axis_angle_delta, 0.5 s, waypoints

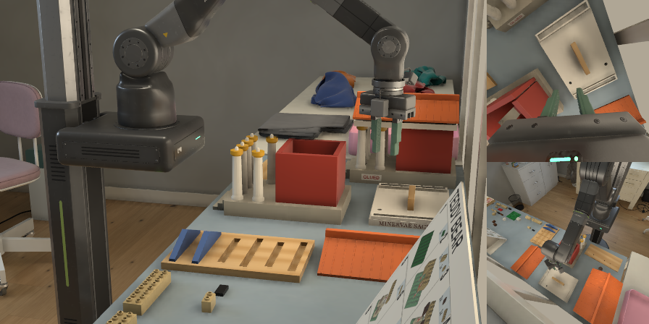R 652 -66 148, 0 0 -100, 92 -40 0, 34. Base. Camera 757 -1552 521, -27 93 -27, 96 27 -1

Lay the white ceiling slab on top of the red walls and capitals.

position: 5.6 2.9 -4.3; rotation: 0.01 -0.01 1.00 23.8; gripper: 3.7
